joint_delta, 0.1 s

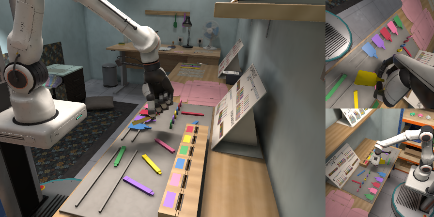R joints -10 10 115 -14 50 -98, 558 40 912, 22 -57 -79, 5 81 -58, 0, tips 24 51 153, 32 81 156, 9 64 89, -14 61 79, -31 60 72. Torso joints 472. Base. Camera 743 -712 1315, -18 89 -42, 98 21 3

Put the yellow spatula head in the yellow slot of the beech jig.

R475445575417338637500t505516493i498484491m500500500r500500500l501500500 B500500500
